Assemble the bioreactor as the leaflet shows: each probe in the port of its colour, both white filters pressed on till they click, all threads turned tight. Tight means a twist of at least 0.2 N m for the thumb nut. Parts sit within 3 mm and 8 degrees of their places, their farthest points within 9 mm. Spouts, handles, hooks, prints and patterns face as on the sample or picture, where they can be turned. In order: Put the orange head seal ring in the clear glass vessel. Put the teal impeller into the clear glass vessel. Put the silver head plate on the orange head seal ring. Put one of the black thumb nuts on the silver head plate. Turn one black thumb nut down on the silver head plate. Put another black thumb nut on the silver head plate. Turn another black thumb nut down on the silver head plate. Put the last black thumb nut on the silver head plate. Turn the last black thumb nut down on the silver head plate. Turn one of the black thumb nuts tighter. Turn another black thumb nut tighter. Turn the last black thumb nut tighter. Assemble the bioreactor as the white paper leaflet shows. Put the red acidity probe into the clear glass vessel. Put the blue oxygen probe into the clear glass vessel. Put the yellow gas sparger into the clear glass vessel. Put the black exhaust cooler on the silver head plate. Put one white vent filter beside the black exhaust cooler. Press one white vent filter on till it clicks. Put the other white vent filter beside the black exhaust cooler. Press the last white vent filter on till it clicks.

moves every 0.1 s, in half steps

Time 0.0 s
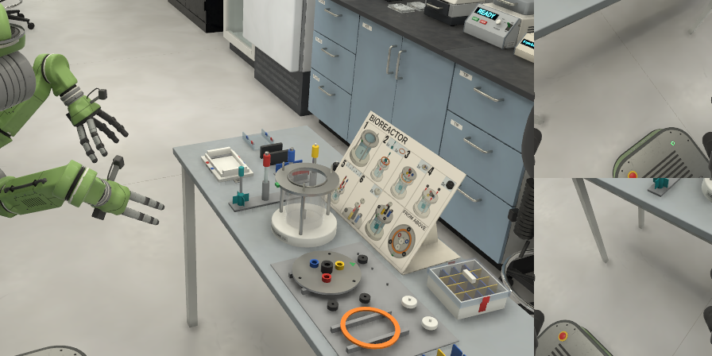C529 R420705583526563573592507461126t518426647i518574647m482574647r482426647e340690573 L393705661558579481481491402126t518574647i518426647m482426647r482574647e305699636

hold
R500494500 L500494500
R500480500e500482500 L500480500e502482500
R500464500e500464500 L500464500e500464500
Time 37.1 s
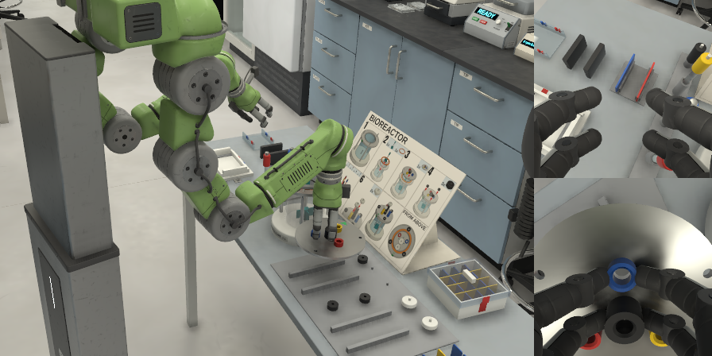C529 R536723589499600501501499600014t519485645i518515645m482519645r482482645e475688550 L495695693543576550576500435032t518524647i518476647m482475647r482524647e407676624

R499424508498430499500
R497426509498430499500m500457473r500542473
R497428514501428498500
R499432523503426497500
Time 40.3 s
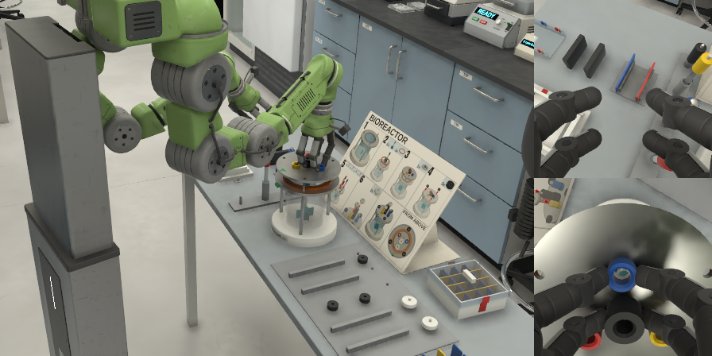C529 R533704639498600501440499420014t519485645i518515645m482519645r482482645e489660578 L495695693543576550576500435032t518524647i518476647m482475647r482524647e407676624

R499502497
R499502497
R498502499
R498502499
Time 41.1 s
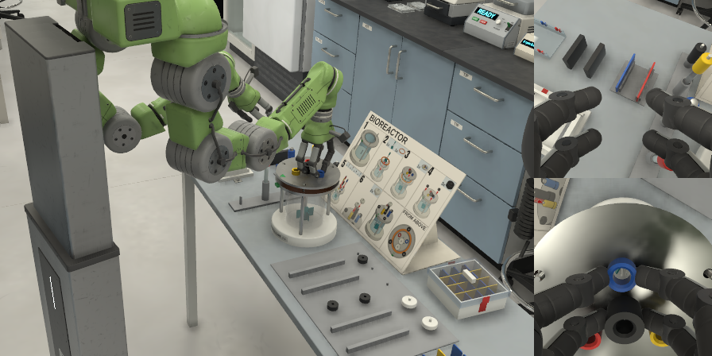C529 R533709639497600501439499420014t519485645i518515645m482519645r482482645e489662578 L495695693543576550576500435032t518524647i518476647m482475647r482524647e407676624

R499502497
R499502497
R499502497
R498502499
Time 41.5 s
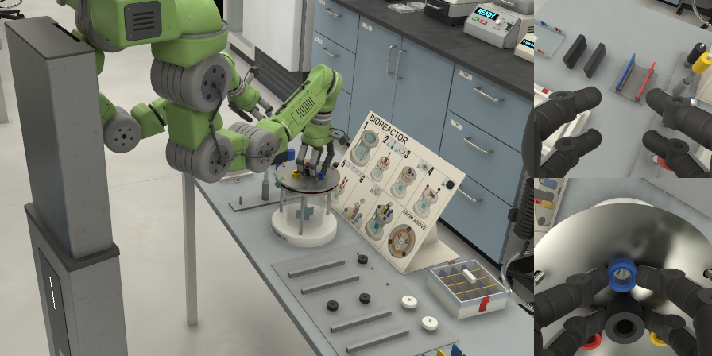C529 R533710639497600501439499420014t519485645i518515645m482519645r482482645e489663578 L495695693543576550576500435032t518524647i518476647m482475647r482524647e407676624

R497504497
R499504497
hold
hold
R501494498502500501500t499530483m501456471
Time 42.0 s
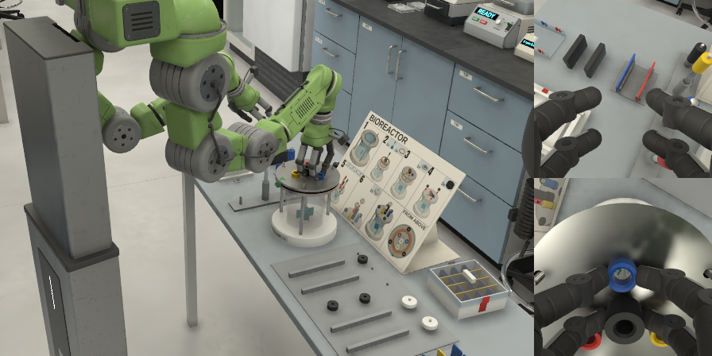C529 R533710639498600501439500420014t519485645i518515645m482519645r482482645e489663578 L495695693543575550576500435032t518524647i518476647m482475647r482524647e407676624

hold
hold
hold
R499492497
hold
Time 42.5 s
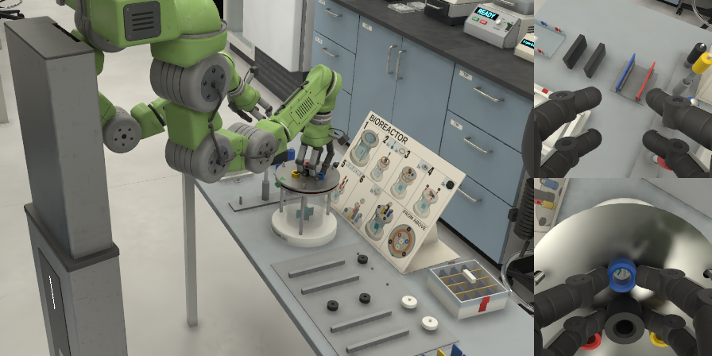C529 R533710639498600501439500421014t518484645i518515645m482519645r482482645e489663578 L495695693543576550576500435032t518524647i518476647m482475647r482524647e407676624

hold
hold
hold
R499492497
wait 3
R498500499500500500500t500519491i500471485m500471486r500528487
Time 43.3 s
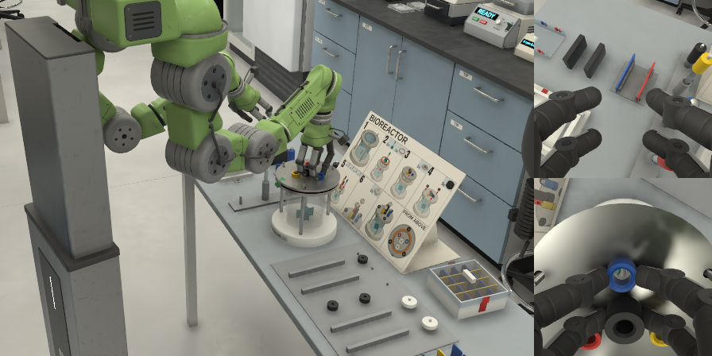C529 R533710639498600501439500420014t518484645i518515645m482519645r482482645e488663578 L495695693543576550576500435032t518524647i518476647m482475647r482524647e407676624

R498506499t500503499i500494499m500494499r500505499
R499510497t500499500i500501500m500501500r500499500
Rt500499500i500501500m500501500r500499500
R499512497t500499500i500502500m500501500r500499500
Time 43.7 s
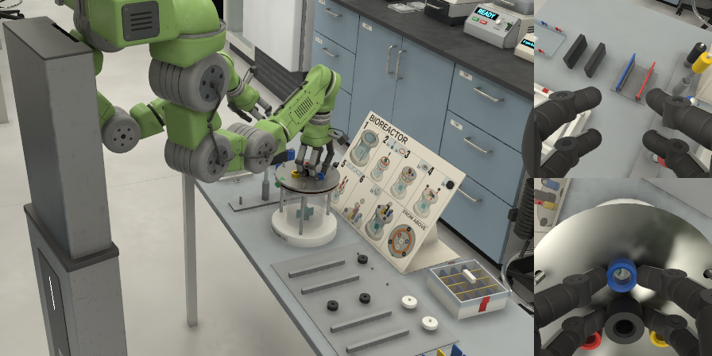C529 R533710639499600502439500421018t518482645i518517645m482521646r482480646e489663578 L495695693543575550576500435032t518524647i518476647m482475647r482524647e407676624

Rt500498500m500502500r500498500
Rt500493501i500508501m500505500r500494500
Rt500491501i500510501m500506500r500492500
Rt500490502i500511502m500507501r500492501
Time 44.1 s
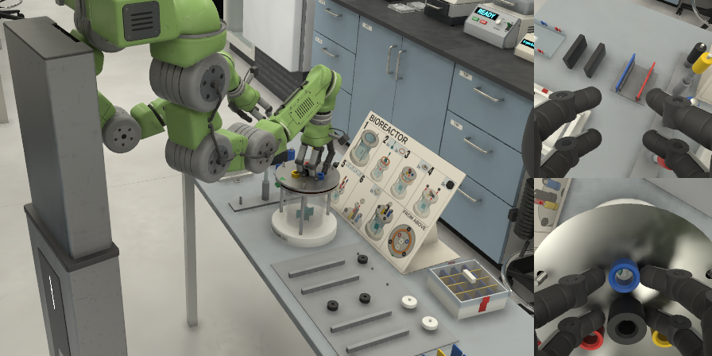C529 R533710640499600502439501421026t518479645i518521645m482525646r482476646e489663578 L495695693543575550576500435032t518524647i518476647m482475647r482524647e407676624

Rt500491501i500510502m500506501r500494501
Rt500492501i500509502m500505501r500496501
Rt501495501i500507502m500503501
Rt500503500i500497500m500496500r500505499
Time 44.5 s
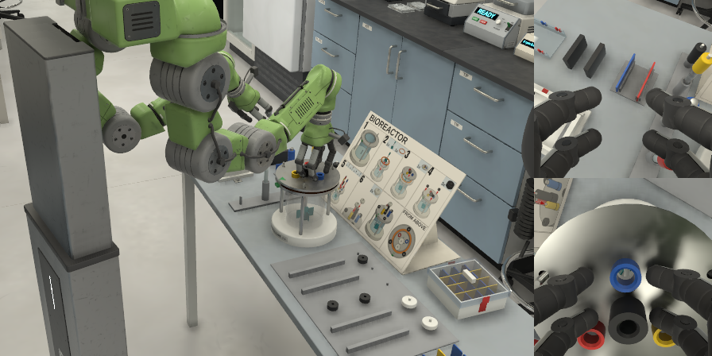C529 R533710640499600502439501420039t518471646i518525646m482529646r482471646e489663578 L495695693543575550576500435032t518524647i518476647m482475647r482524647e407676624

Rt500509498i500491498m500490498r500511497
R496506494t500510498i500489498m500488497r500512497
R496490494t500506499i500494499m500494499r500505499
R499470491499504502500t500505499i500495499m500494499r500503500
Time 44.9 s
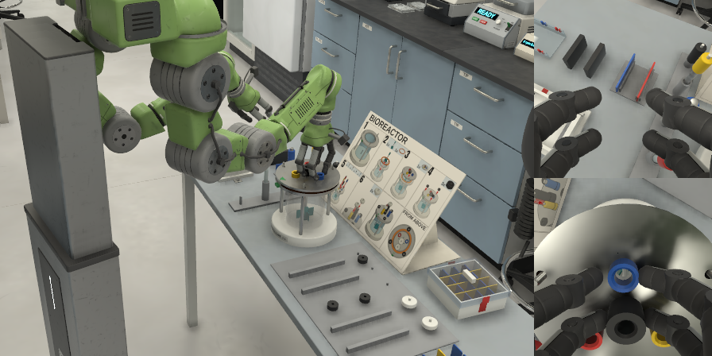C529 R533710639498600502439500420023t518479645i518518645m482522645r482481644e489663578 L495695693543576550576500435032t518524647i518476647m482475647r482524647e407676624

R508452484499516502500t500495502i500509502m500504502r500492503
R522452467497536501500m500505502r500491503
R544472445497566501500i500508502r500493502
R561492426497590501500m500502500r500498500
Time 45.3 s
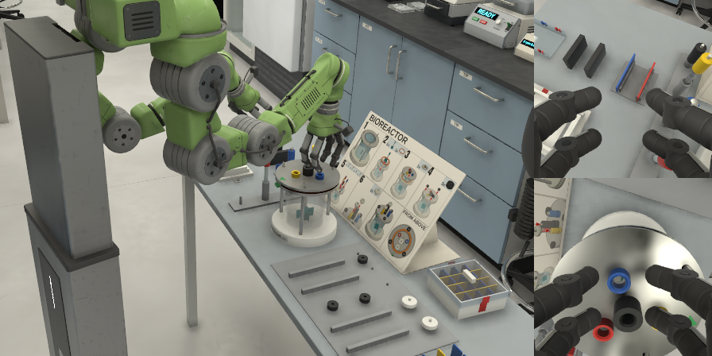C529 R538701633498600501420499439035t518475647i518525646m482526647r482473647e491657576 L495695693543575550576500435032t518524647i518476647m482475647r482524647e407676624

R569502418497602501500
R568510420496604499500
R564526425496606499500
R557544433496608499500
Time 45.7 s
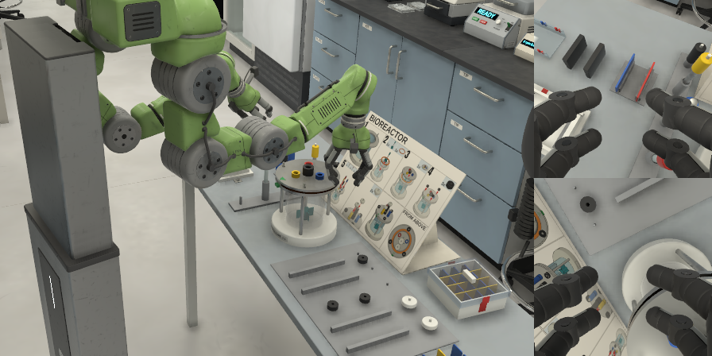C529 R553704617498600501401498511035t518474647i518526647m482526647r482474647e495656569 L495695693543575550576500435032t518524647i518476647m482475647r482524647e407676624

R547564444496606499500
R540578452499604497500
R536586457499600497500
R531584464499588497500e514530490 Le502498501
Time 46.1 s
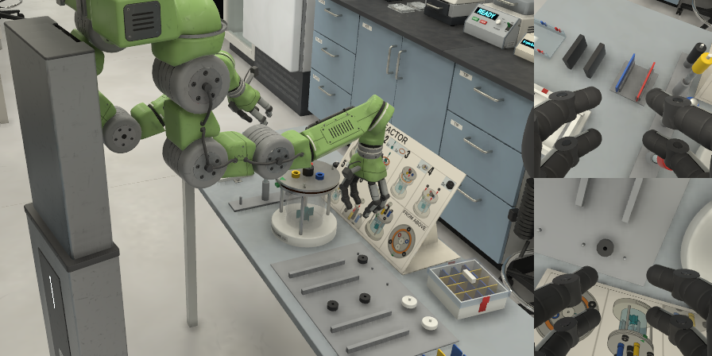C529 R562719606499600500436499577036t518474647i518526647m482526647r482474647e498659565 L495695693543575550576500435032t518524647i518476647m482475647r482524647e407676624

R524574472499566497500
R515562482499544497500
R504544493501522498500
R499530497501508498500
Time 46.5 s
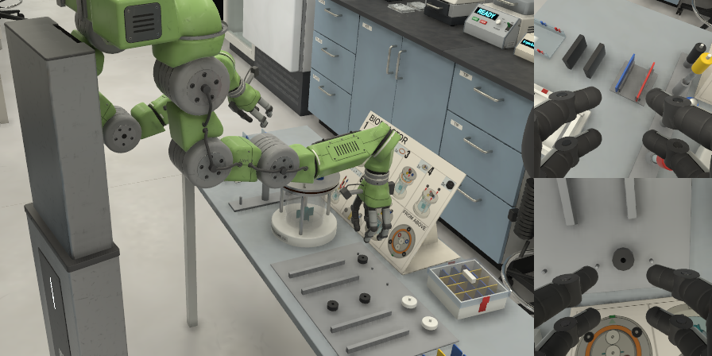C529 R566733602499600500467500594036t518474647i518526647m482526647r482474647e500663564 L495695693543576550576500435032t518524647i518476647m482475647r482524647e407675624

hold
R498502499
hold
hold
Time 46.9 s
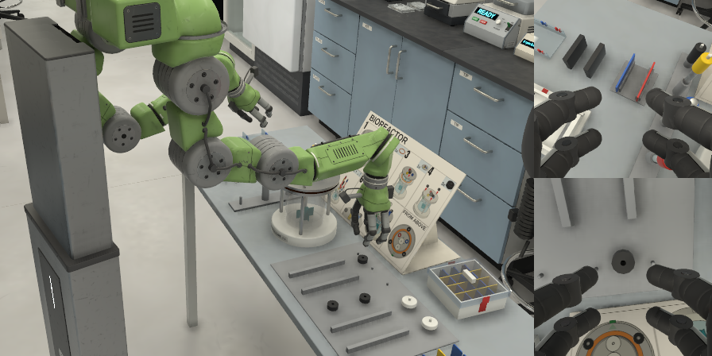C529 R566735602500600500468500595036t518474647i518526647m482526647r482474647e500664564 L495695693543575550576500435032t518524647i518476647m482475647r482524647e407675624

R502514501
R508530503
R509546503
R509552503501498498500
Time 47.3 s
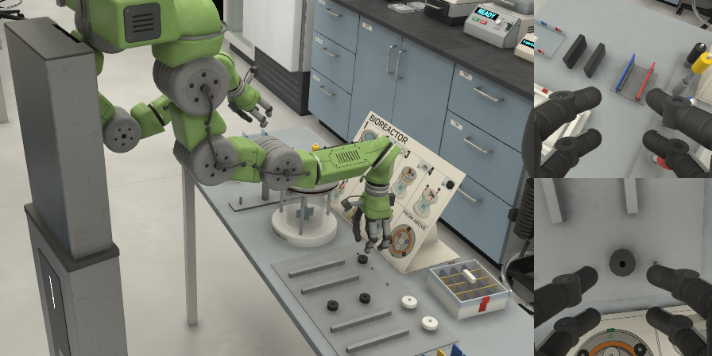C529 R568742603499600500468500595036t518474647i518526647m482526647r482474647e502665565 L495695693543575550576500435032t518524647i518476647m482475647r482524647e407675624

R506550502
R504540501
R500534500
R500528500
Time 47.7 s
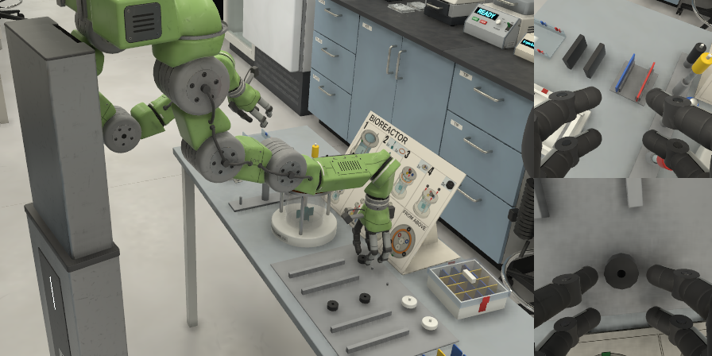C529 R569751603500600500467500594036t518474647i518526647m482526647r482474647e505667566 L495695693543575550576500435032t518524647i518476647m482475647r482524647e407675624

R498516499
R498504499
hold
hold
hold
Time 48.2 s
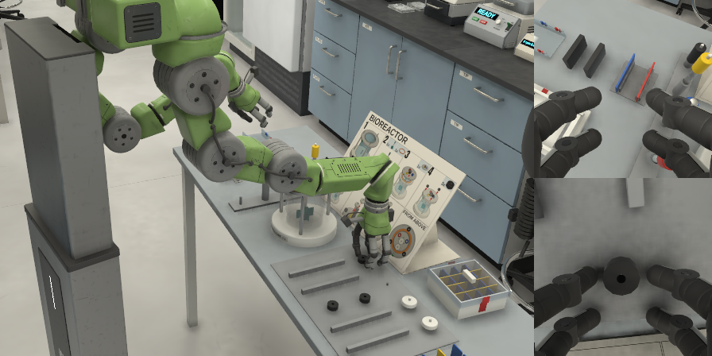C529 R569753603500600500467500594036t518474647i518526647m482526647r482474647e505667566 L495695693543575550576500435032t518524647i518476647m482475647r482524647e407675624

R497498497
hold
hold
hold
Rt500506500i500495500m500495500r500506500
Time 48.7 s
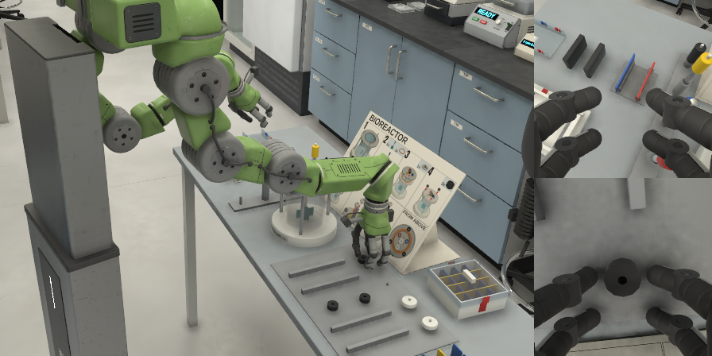C529 R569753603500600500467500594035t518474647i518526647m482526647r482474647e505668566 L495695693543575550576500435032t518524647i518476647m482475647r482524647e407675624

Rr500510500
Rt500506500i500495500m500495500r500505500
Rt500505500i500495500m500495500r500506500
Ri500495500m500495500
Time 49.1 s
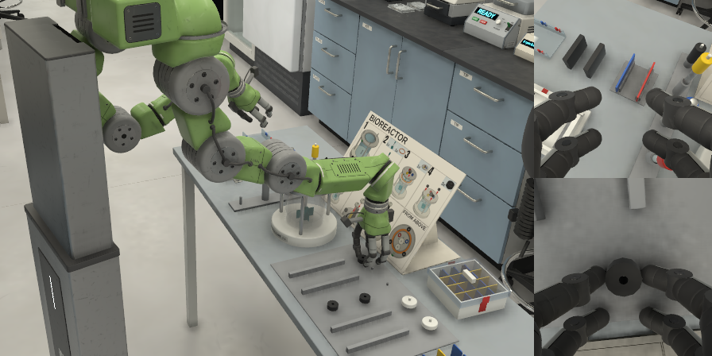C529 R569753603500600500467500594024t518481647i518521647m482520647r482482647e505668566 L495695693543575550576500435032t518524647i518476647m482475647r482524647e407675624

Rt500503499i500496499m500497499r500503499
Rt500508497i500489496m500491497r500509496
Rt500513494i500482492m500485493r500516493
R498490499t500514494i500479491m500484493r500516493
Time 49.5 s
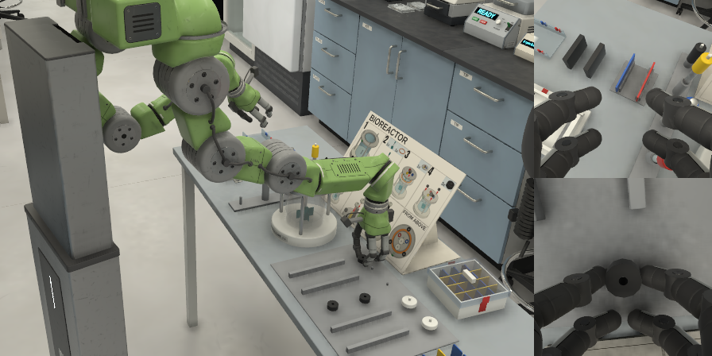C529 R569753603500600500467500594021t518482646i518519646m482508642r482494642e505668566 L495695693543575550576500435032t518524647i518476647m482475647r482524647e407675624

R498476499t500515494i500479492m500488495r500512495
R497458501500494500500t500513496i500482494m500496499r500505499
R492444504500486500500t500508497i500488496m500502501r500499501
R486434510500468500500t500508498i500489497m500502502r500498502
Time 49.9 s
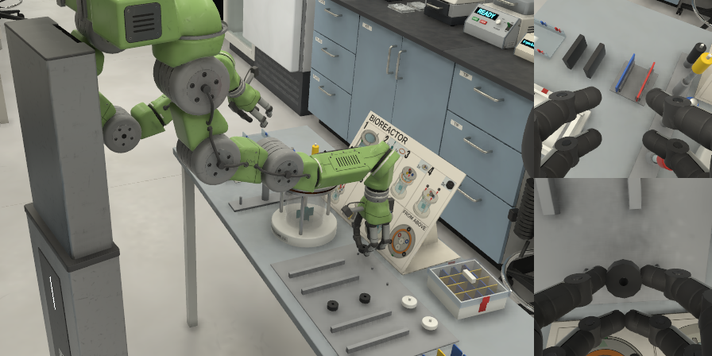C529 R568743604501600500460500592021t518482647i518520646m482508643r482494643e503666565 L495695693543575550576500435032t518524647i518476647m482475647r482524647e407675624

R480426516500444500500t500509497i500487496m500499500r500501500
R474420525500422500500t500511496i500485495m500497499r500503499
R469416529499408502500t500512496i500483494m500496498r500504498
R466416533499402502500m500496498
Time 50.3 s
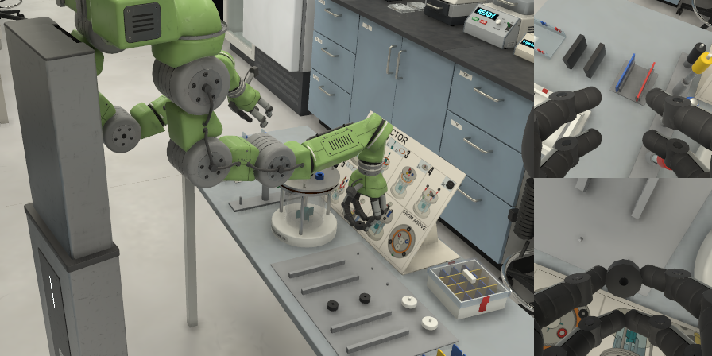C529 R563726609501600500416500555021t518483647i518520647m482508643r482494643e498664566 L495695693543575550576500435032t518524647i518476647m482475647r482524647e407675624

R466414533499398502500
R466416533499398502500t500510496i500485495m500498499r500502499
R465418534499398502500t500509497i500487496m500499500r500500499
R466428543500398500500t500508497i500488496m500501500r500499500
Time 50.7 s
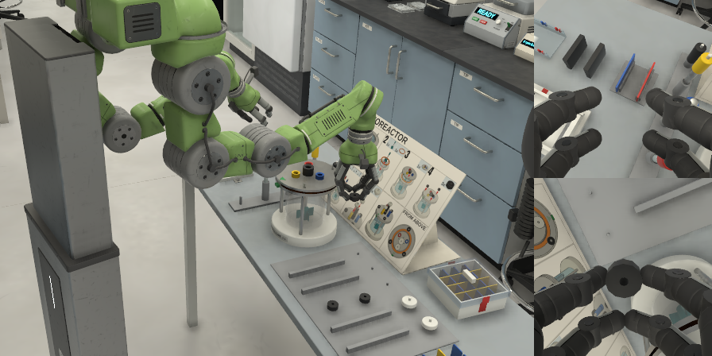C529 R556709616501600500401501484021t518483647i518520647m482508643r482494643e496659568 L495695693543575550576500435032t518524647i518476647m482475647r482524647e407675624

R467440552500400500500
R465458564499400502500m500501500
R465476577499400502500t500510496i500486495m500498499r500502499
R465488583499400502500i500484495m500497499r500503499
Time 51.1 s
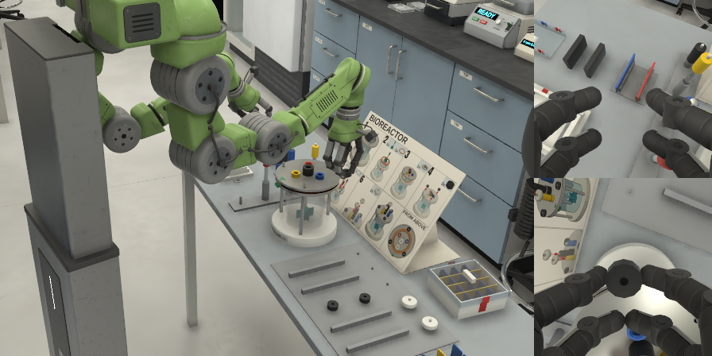C529 R549702631500600500438500422021t518483647i518520647m482508643r482494643e496656576 L495695693543575550576500435032t518524647i518476647m482475647r482524647e407675624

R467492584500402500500t500511496m500496499r500504499
R469494578502412501500i500483494
R473498567502424501500
R479506548502444501500t500510496i500485495m500498499r500502499
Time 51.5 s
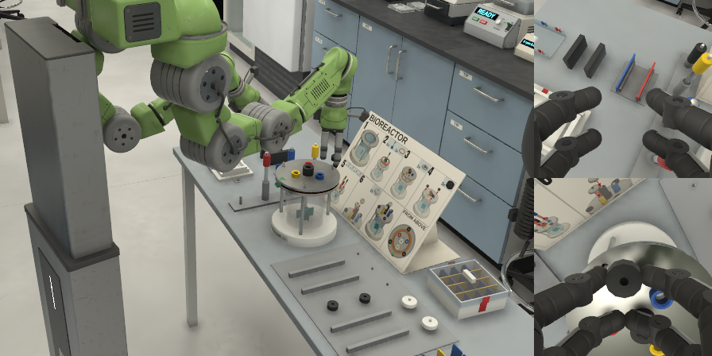C529 R543701647499600499494499400021t518483647i518520647m482508643r482494643e497654586 L495695693543575550576500435032t518524647i518476647m482475647r482524647e407675624

R487516525502468501500t500509497i500487496m500499500r500500499
R494516511502486501500t500507498i500489497m500502501r500498501
Rt500504499i500493498m500506502r500494502
R501500498i500494498
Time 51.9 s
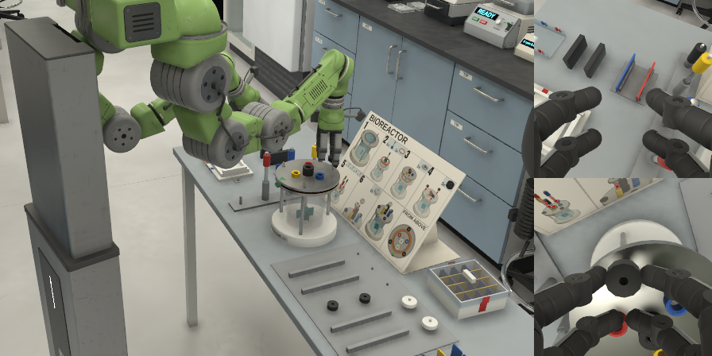C529 R542704650499600500504500400022t518482647i518520647m482511644r482491644e497655589 L495695693543575550576500435032t518524647i518476647m482475647r482524647e407675624

R499500496501500498500
Rt500505498i500493498
Rt500506498i500492498m500499500r500501500
R498502499t500507497i500490497m500498499r500502499
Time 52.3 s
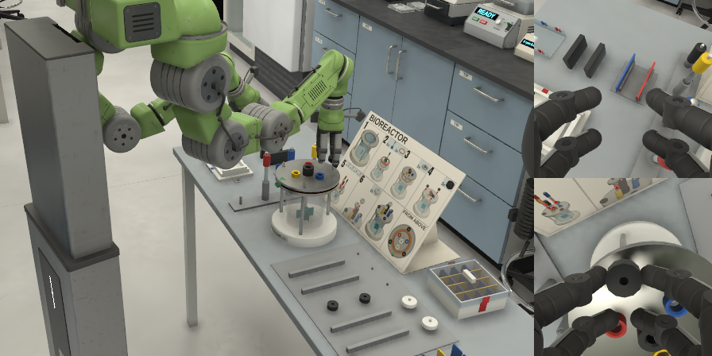C529 R542704649500600500504500400022t518482647i518520647m482513645r482489645e497656589 L495695693543575550576500435032t518524647i518476647m482475647r482524647e407675624

R498508499i500489496m500497499r500503499
R498514499
R499514497
R499512497
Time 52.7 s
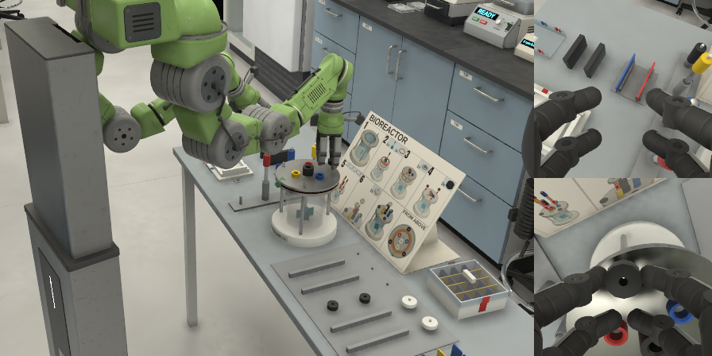C529 R542707650500600500504500400022t518482647i518520646m482511644r482491644e496657589 L495695693543575550576500435032t518524647i518476647m482475647r482524647e407675624

R497514497
R498514499500512500500t500509497i500488496m500497499r500503499
R499504504502534501500t500508498i500490498m500499500r500501500
R502498507502562501500i500488497e504496508 Le502498501
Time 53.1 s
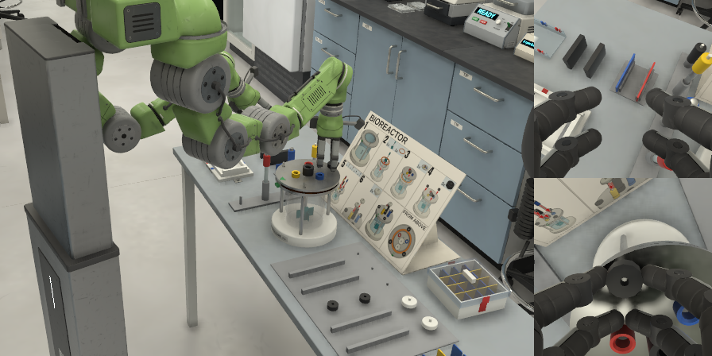C529 R542709650499600500488500401022t518483647i518521647m482509644r482493643e496657589 L495695693543575550576500435032t518524647i518476647m482475647r482524647e407675624

R503498510500590500500t500506498i500488497m500501500r500499500
R506498513500608500500
R509500511500614500500
R512498508500616500500t500507497i500487496m500499500r500501500
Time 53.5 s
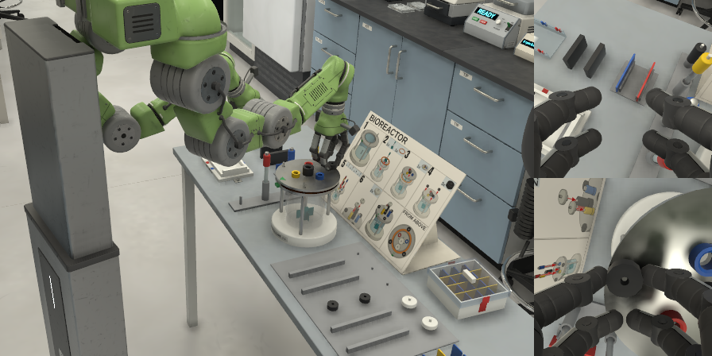C529 R544709653499600500422500438022t518482647i518520647m482510644r482492643e498654591 L495695693543575550576500435032t518524647i518476647m482475647r482524647e407675624

R513498505500618500500t500508497i500486495m500498499r500502499
R514498503501618498500t500510496i500484494m500496498r500504498
R513500498501616498500t500512495i500481493m500494497r500506497
R515498494500616500500m500494498r500506498
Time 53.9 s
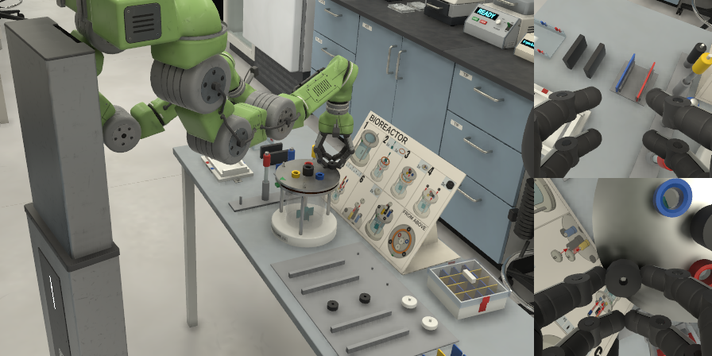C529 R547709653500600501402500518021t518482647i518519647m482507642r482494642e499649592 L495695693543575550576500435032t518524647i518476647m482475647r482524647e407675624

R513498492500616500500t500514495i500480493m500494498r500506498
R510498489500616500500i500479492m500493497r500507497e507486498
R509498486500616500500i500480492r500506497e506492496
R507498486500616500500t500513495i500482493m500495498r500505498 Le502504501
